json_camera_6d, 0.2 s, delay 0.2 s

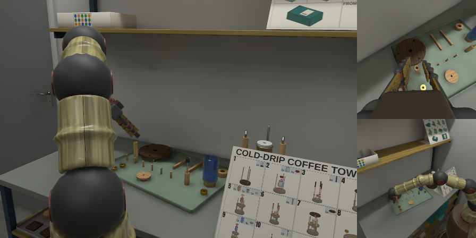R -202 60 1277, 54 66 52, 48 26 -83, 36. Base. Camera 1397, 2 -96 -28
{"arm": {"position": [-0.202, 0.060, 1.277], "rotation": [0.686, -0.707, 0.172, 0.483, 0.265, -0.835], "gripper": 0.036}, "base": [0.000, 0.000, 0.000]}

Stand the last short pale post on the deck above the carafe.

{"arm": {"position": [-0.199, 0.081, 1.285], "rotation": [0.685, -0.707, 0.173, 0.483, 0.264, -0.835], "gripper": 0.036}, "base": [0.000, 0.000, 0.000]}
